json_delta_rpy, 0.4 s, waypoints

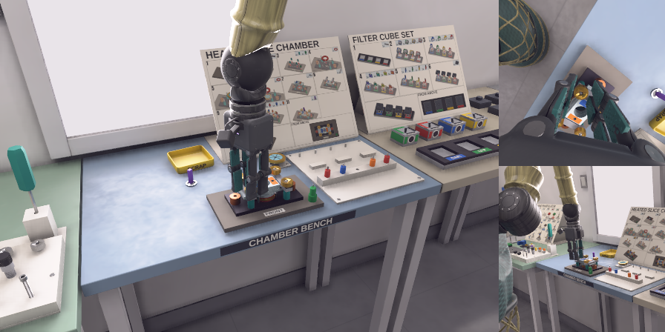R 599 -236 69, 0 0 -100, 94 -33 0, 29. Base. Camera 298 285 440, 44 -76 -48, -87 -49 -2

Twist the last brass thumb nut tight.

{"arm": {"position": {"x": -0.2, "y": -0.4, "z": 0.9}, "rotation": {"roll": 0.1, "pitch": 0.0, "yaw": -4.5}, "grip": 0.31}}
